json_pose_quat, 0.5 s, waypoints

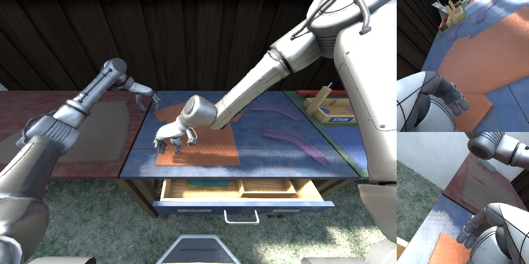R 462 118 865, 2 4 -100, 13 99 4, 40, tips 14 23 134, 25 79 136, 7 79 135, -11 79 132. L 749 271 871, 0 -2 -100, -26 97 -2, 44, tips 14 -21 134, 25 -80 135, 6 -81 135, -11 -82 131. Base. Head 0 45. Camera 138 2 1302, 70 0 -71, 0 -100 0
{"right": {"position": [0.462, 0.118, 0.865], "rotation": [0.007, 0.067, 0.998, 0.020], "gripper": 0.040, "thumb": [0.014, 0.023, 0.134], "index": [0.025, 0.079, 0.136], "middle": [0.007, 0.079, 0.135], "ring": [-0.011, 0.079, 0.132]}, "left": {"position": [0.749, 0.271, 0.871], "rotation": [0.003, 0.132, -0.991, 0.009], "gripper": 0.044, "thumb": [0.014, -0.021, 0.134], "index": [0.025, -0.080, 0.135], "middle": [0.006, -0.081, 0.135], "ring": [-0.011, -0.082, 0.131]}, "base": [0.000, 0.000, 0.000], "head": [0.002, 0.786]}

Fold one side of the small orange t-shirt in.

{"right": {"position": [0.455, 0.150, 0.849], "rotation": [-0.003, 0.002, 1.000, 0.008], "thumb": [0.014, 0.023, 0.135], "index": [0.025, 0.078, 0.135]}, "left": {"position": [0.793, 0.234, 0.850], "rotation": [0.000, 0.052, -0.999, 0.007], "thumb": [0.014, -0.020, 0.134], "middle": [0.006, -0.081, 0.136]}, "head": [-0.001, 0.784]}
